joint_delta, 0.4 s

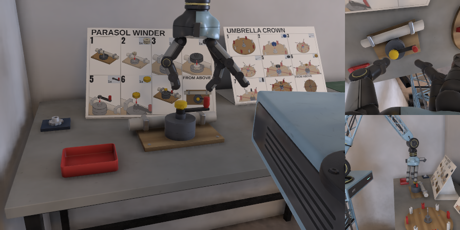R joints -41 24 -10 121 7 36 119, 515 298 941, 0 0 -100, -4 -100 0, 65, tips 0 -45 176, 30 125 157, 0 43 178, -30 125 157. Torso joints 488. Camera -230 354 1139, 93 -1 -36, 0 -100 2

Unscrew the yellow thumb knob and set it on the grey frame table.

R412515425489557507823501t500500499i500501500m500500500r500501500 T499
